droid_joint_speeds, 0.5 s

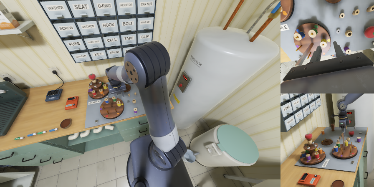R joints -27 33 87 0 58 18, 470 208 133, 1 0 -100, 15 -99 0, 42. Torso joints 560. Base. Camera 22 145 700, 61 -13 -78, -20 -98 1

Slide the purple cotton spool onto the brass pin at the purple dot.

[0.20, -0.23, 0.65, 0.01, -0.41, -0.38, 0.62, 0.000, 0.000, 0.000, 0.000]
